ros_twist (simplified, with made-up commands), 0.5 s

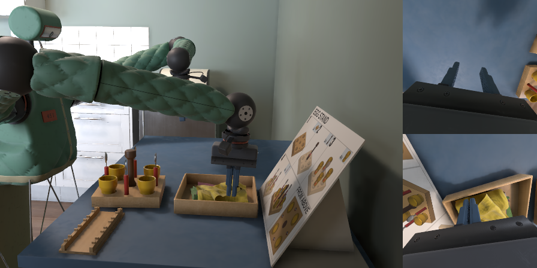R 874 -355 65, -4 0 -100, -100 -6 4, 3. L 632 81 171, 11 1 -99, 0 -100 -1, 49. Base. Camera 994 -1276 419, -21 95 -22, 98 22 2

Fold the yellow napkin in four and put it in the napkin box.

right_twist: {linear: {x: 0.000, y: 0.003, z: 0.004}, angular: {x: 0.03, y: 0.23, z: -0.38}}
right_gripper: {position: 0.009}
left_twist: {linear: {x: 0.000, y: 0.000, z: 0.000}, angular: {x: 0.00, y: 0.00, z: 0.00}}
left_gripper: {position: 0.049}
cmd_vel: {linear: {x: 0.000, y: 0.000}, angular: {z: 0.000}}
